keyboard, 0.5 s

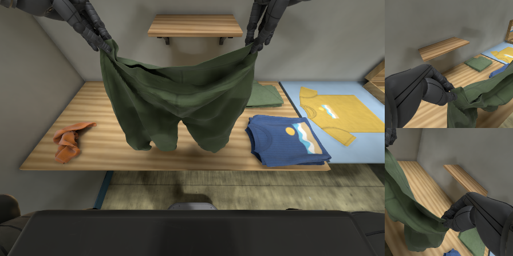R 121 119 287, -16 99 -6, -33 1 94, 0, tips 8 35 104, 19 40 105, 4 48 106, -11 38 102, -24 40 92. L -175 119 293, 49 87 -9, -18 -1 -98, 0, tips 14 -31 105, 18 -42 105, 2 -42 106, -10 -38 102, -23 -40 91. Base. Head 0 55. Camera 642, 0 82 57, 100 0 0

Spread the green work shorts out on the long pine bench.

R> a25 r3 s23 k1 e1 L> a26 r2 s9 k1 e1
